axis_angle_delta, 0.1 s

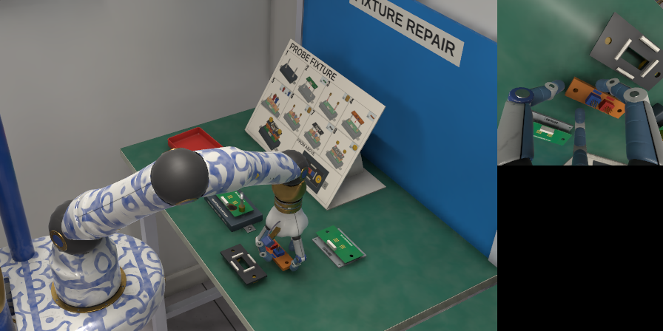R 492 -71 36, -1 1 -100, -15 99 1, 56, tips 0 -36 146, 31 18 147, -31 18 146. Base. Camera -8 -1093 1131, 30 75 -60, 93 -37 0

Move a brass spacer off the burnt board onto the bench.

position: 0.0 0.0 1.4; gripper: 5.6; thumb: 0.0 0.1 0.0; index: 0.0 0.0 0.0; middle: 0.0 0.0 0.0
base: 0.0 0.0 0.0
